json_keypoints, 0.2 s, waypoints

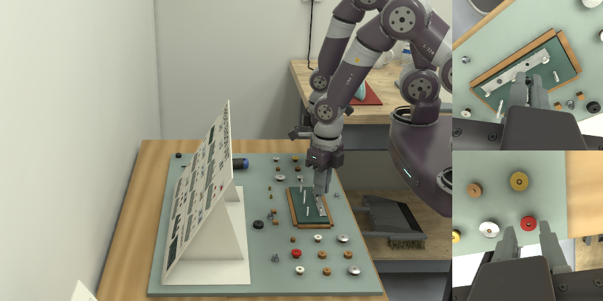R 318 -263 59, 0 0 -100, 0 -100 0, 32. L 351 32 87, 1 0 -100, 69 72 1, 8. Base. Camera 604 1219 781, -1 -90 -44, -100 1 0
{"right": {"points": [317.8, -263.2, 178.9, 317.8, -237.0, 58.9, 317.8, -288.6, 58.8]}, "left": {"points": [350.0, 32.5, 206.8, 360.7, 42.6, 86.9, 341.4, 22.4, 86.7]}, "base": [0.0, 0.0, 0.000]}

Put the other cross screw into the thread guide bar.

{"right": {"points": [316.8, -264.0, 178.6, 317.2, -237.9, 58.6, 317.2, -289.5, 58.5]}, "left": {"points": [345.4, 35.2, 187.2, 353.2, 42.5, 67.3, 339.6, 27.9, 67.2]}, "base": [0.2, -0.5, 0.000]}
